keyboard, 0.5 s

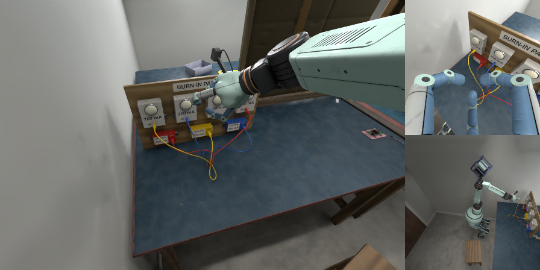R 1 283 436, -66 63 41, 73 41 55, 30, tips 0 -23 133, 20 12 132, -20 12 132. Base. Head -16 43. Camera 1408, 0 68 73, 100 0 0

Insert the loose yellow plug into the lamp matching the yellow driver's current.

esc
